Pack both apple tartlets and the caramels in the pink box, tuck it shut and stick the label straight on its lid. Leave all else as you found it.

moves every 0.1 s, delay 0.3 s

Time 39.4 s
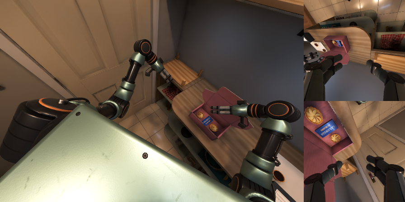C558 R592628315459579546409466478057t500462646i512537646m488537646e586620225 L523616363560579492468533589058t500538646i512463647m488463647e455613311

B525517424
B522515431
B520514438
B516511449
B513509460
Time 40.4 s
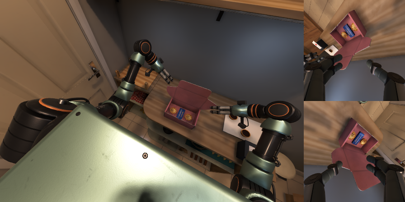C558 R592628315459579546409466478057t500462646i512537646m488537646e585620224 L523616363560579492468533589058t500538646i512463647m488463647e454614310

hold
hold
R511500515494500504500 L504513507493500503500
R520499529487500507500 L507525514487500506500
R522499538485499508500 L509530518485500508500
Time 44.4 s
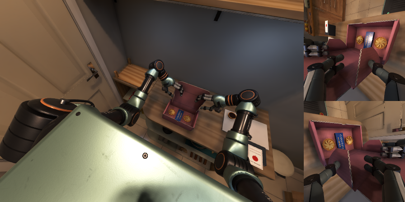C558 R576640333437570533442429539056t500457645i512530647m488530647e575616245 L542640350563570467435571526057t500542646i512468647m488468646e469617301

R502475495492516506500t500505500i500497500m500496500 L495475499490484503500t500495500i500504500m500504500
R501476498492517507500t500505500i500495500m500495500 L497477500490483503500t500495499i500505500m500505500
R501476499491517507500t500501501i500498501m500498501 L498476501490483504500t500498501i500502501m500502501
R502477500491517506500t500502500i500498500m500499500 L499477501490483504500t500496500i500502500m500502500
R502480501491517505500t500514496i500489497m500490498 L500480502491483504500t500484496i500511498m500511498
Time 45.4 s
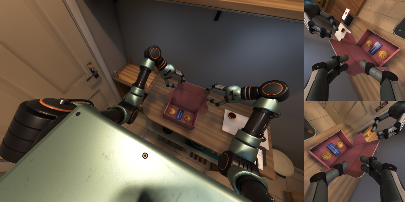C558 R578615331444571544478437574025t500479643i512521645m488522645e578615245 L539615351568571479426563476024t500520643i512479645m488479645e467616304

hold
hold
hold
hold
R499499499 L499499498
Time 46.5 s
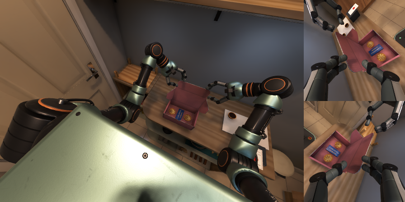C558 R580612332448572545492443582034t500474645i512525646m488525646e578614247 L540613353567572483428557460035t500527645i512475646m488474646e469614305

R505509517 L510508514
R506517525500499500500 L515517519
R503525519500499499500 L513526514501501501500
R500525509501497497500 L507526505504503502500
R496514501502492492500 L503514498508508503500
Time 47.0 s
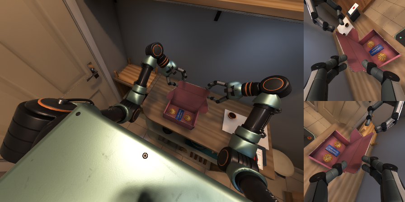C558 R580614335448572545492443582034t500474645i512525646m488525646e578613249 L542614356567572483428557460035t500527645i512475646m488474646e470614306

R495502498505488489500 L501502494512511502500
R494498494510488490500 L498497491514511498500
R494500490514490493500 L495500488514510493500
R493501485516491495500 L493501486513510489500
R492501483517491496500 L491501484513510488500
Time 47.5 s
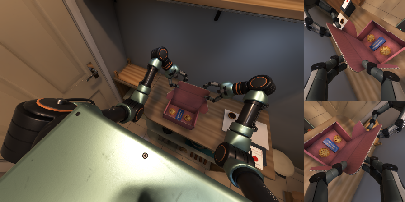C558 R580623341450576542478442578034t500474645i512525646m488525646e575611252 L546623359563576484423558473035t500527645i512475646m488474646e474613305

R491503482517490497500 L490502483513510488500
R491504483517489497500i500499500 L490504483513511489500
R492505483516487496500t500499501 L491505484512512490500i500501500
R493505485515486494500i500498500 L492506486513513491500t500499501
R494506487514486494500i500497499 L493506487513514492500
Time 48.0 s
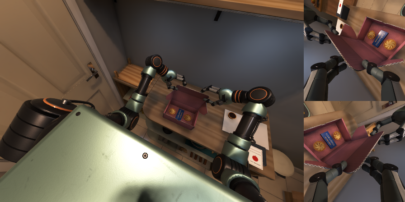C558 R577624334449568553460427555035t500474645i512527647m488525646e573619240 L543624352573568489432573501036t500527645i512474647m488474646e466620296

R494507488514486494500t500501500i500496499 L493507488513515492500i500503499
R495508489513485493500 L494508490513515493500i500504499
R496508490513485492500i500495498 L495508492513515494500i500505499
R497509492512485492500i500494498 L496509493514515495500i500506499
R498510494511485490500t500502499 L497509495515515496500t500499499
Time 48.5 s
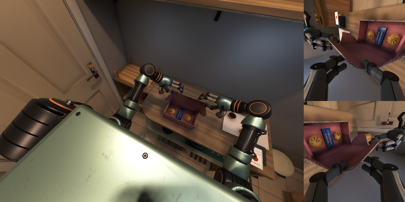C558 R573627328442558557444421524038t500472646i512528647m488525646e573624229 L539627345580559486448579532037t500527646i512472647m488474646e457624290

R499509496510486489500 L497509496515514498500i500506498
R499509497510487487500i500494499 L498509497516513499500t500499499i500506498
R499509497510488486500t500502500i500493499 L499510497517512500500i500506498
R498509497510489486500 L499510497517511501500i500505499
R498510498510490485500t500501500 L499510497518510501500
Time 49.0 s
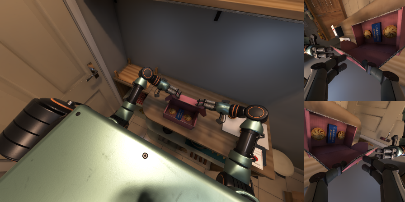C558 R572631324437556553430429493036t500473645i512527647m488525646e574624227 L537631342580556479466571561036t500527646i512473647m488474646e454625289

R501506498507494488500t500493500i500503500m500507500 L497506500514506502500t500508500i500496500m500493501
R508497496498501497500t500486500i500510500m500512500 L491497505501499503500t500513500i500489500m500489500
R515490495490507506500t500485500i500513500 L486490510489493504500t500515500i500487500m500490500
R519487495486510510500t500487499i500511499 L484486512484490505500t500512500i500489500
R519488495486510511500t500493499i500508499 L485487512483490505500i500492500
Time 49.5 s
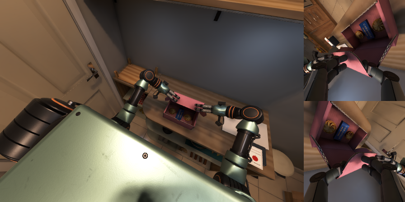C558 R572636323442562552419450470035t500473645i512525646m488526646e570625226 L537636342576563483478550584035t500527645i512475646m488473646e456626286

R519489496486510511500t500499500i500503500 L486489513483489505500t500501500i500497500
R519492498486510511500t500504500i500497500m500497500 L488492514483489505500
R520494501487510510500t500512499i500490500m500491499 L490495516484490505500t500492500i500507500m500506500
R520497503487510510500t500519497i500484498m500485498 L492498518484490505500t500484498i500513499m500512499
R519500505486511511500t500500501i500501501m500502501 L493500519483490505500t500480497i500516498m500515498
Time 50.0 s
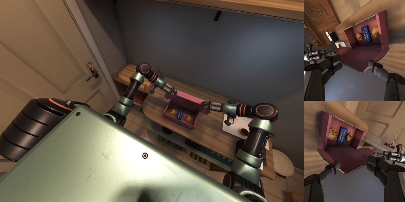C558 R581631321440564548425434494064t500458645i512539646m488538646e581622227 L529631347574564479461566565063t500542645i512460646m488463646e450623295

R517502505486511511500m500507501 L494501517483490505500t500504500i500497500m500495500
R513503505487510510500 L496503514484490505500i500492501
R510504504487510510500i500504500 L498504510484489505500t500512502
R507505504486510511500 L499505508483489505500
R506505504486510511500 L500505507483489504500
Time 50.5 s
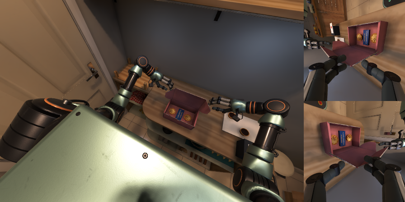C558 R590631323436563543441423524050t500466645i512533646m488533647e589616231 L525631356572564473446576535036t500526644i512473645m488474645e448618305

R504506505487510511500 L501507507484490504500
R503508505487511510500 L501508506484490505500
R503509505486511510500 L502508506484490505500
R504508504486510510500 L502508505483490505500
R504508504486510511500 L502509505483490505500
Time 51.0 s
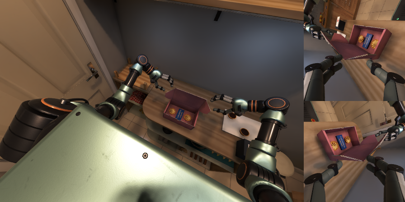C558 R595634325431561540462423552057t500462646i512537647m488537647e592613236 L525634361573561468436577501058t500538646i512464646m488463646e450615309

R503509505487510511500 L502509505484489505500
R503510505486511511500 L502509505484489505500
R503507504489509508500 L502507504486491504500
R501503501493505505500
L500500500498499501500
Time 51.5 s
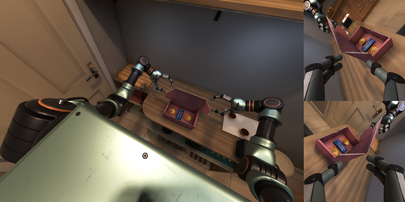C558 R596639328427557539488434574057t500462646i512537647m488537647e593610240 L526639365574557463432566467058t500538646i512464646m488463646e453612312

hold
hold
R500502501495504503500 L500502501494496502500
R498505504491508507500 L504505501488493503500
R487506507492507507500 L512506494489493503500
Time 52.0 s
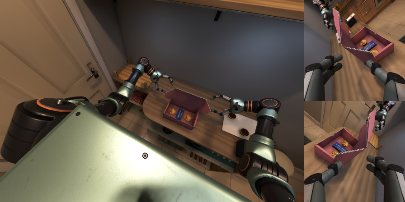C558 R597641329425555538500442582057t500462646i512537647m488537647e593608242 L527641366574555462433558454058t500538646i512464646m488463646e454611314

R476506507495504504500 L519506485495496502500
R470504506496503502500 L522504480496497502500
R472502505496503501500 L520501480496497502500
R475500502502500499500 L516499481502500499500
R480499498509497496500 L510500483509503496500
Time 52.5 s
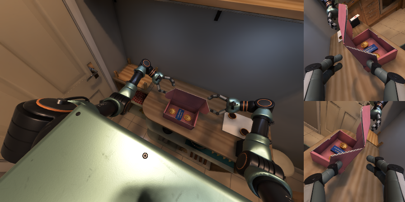C558 R592643332424553539511451587057t500462646i512537647m488537647e591609243 L532643364575553461435549442058t500538646i512464646m488463646e457611312

R485501491514496493500 L501502483514504493500
R488504486516497492500 L495504481516503492500
R488507482517497491500t500499500 L492506480517503491500
R489507482517497491500 L491507481518503491500
R491509483517498491500 L491509482517502491500
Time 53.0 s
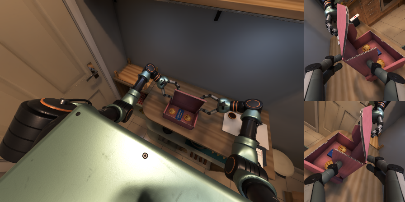C558 R582644333426553542508445583057t500462646i512537647m488537647e583616240 L538644355576553464436555446058t500538645i512464646m488463646e459617304

R492511484517498491500 L491511484517502491500
R493513483517498490500t500500499 L491513485518503492500
R494514484517497490500 L490514485518503492500
R495516484517498490500i500498500 L489516487518502492500
R497515485516498491500i500497500 L489516489517501492500i500502500
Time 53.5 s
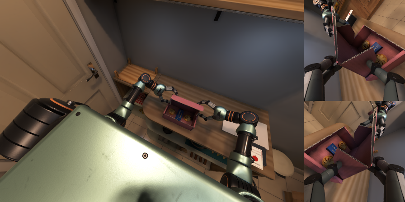C558 R577649325433550554493423563059t500462646i512538647m488537647e577624224 L534648347583550476445578470058t500538645i512462646m488463646e449625290

R499510490511499494500t500500501 L493510493511501495500i500503500
Ri500497500
Ri500497500 Li500504500
hold
R499499499i500497500
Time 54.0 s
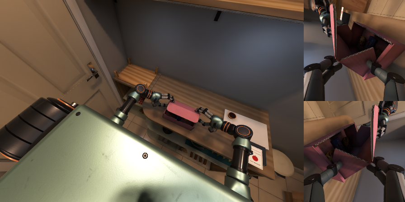C558 R576655318438544565478411540059t500461645i512538647m488537647e573627211 L530656342589545487455589495059t500538646i512461647m488463646e441628279

Rt500501500 Li500503500
R502490494499500501500i500497500
R509474487496501502500 Lt500499500
R510460483492502504500i500499500
R502455484487503506500i500501500
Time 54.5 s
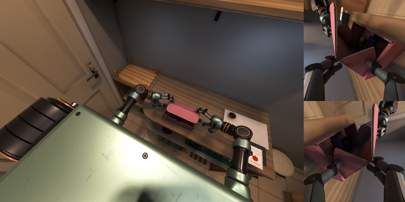C558 R576656318438544565478411539059t500461646i512537647m488537647e573627211 L530656342589545487455589496058t500538646i512463647m488463646e441628279

R494454488483504508500i500502500
R491454491482504509500
R483463498483504509500
R468478509484504508500
R456493516484504508500 Li500504499
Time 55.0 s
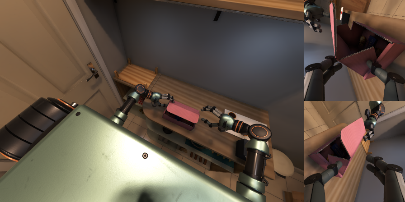C558 R577638312437550560487418555057t500462646i512536647m488537647e580625207 L530656342589545487455589496058t500538646i512463647m488463646e441628279

R454504517485504508500
R465511512487503506500
R482515503490502505500 L499500499
R494517496493502504500
R499518494494502503500 L499499499
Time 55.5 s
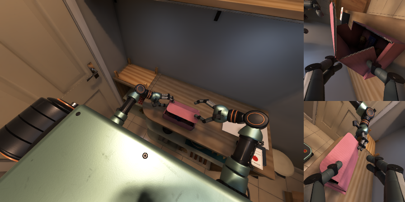C558 R562629316434556549503436577058t500462646i512537647m488537647e567627222 L530656342589545487455589496058t500538646i512463647m488463646e441628279

R499515495496501502500 L497496504498500501500
R498512497t500499500 L494489514495499504500
R498509498499500500500t500498500 L496486523492498507500i500499500
R499506499 L502488524489498510500
R500505499t500497500 L507492522487497511500i500497501
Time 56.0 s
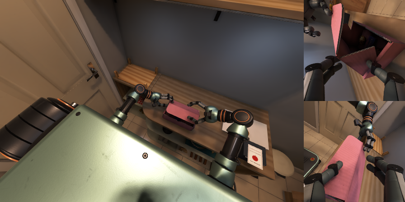C558 R556637316431558544509447584056t500464645i512537647m488537647e560627224 L529655343588545487454589495057t500538646i512465646m488463646e440627280

R500505499 L510493520486497512500
R500504498 L514495519488497510500
R500504498 L521497521491498508500
R500505499 L530503521494499506500
R500505500 L539508520
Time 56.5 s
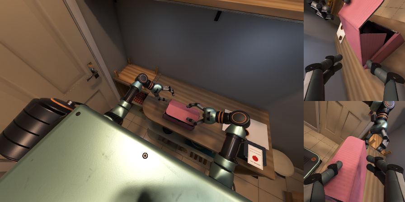C558 R556641315431558543509448585057t500462645i512537647m488537647e560628223 L530651354581556480441577476057t500538646i512463647m488463646e448623294

R501505500t500498501 L543513514
R501505500 L542517505
R501506500 L539520495
R501505501 L534521486
R502506503 L525517484
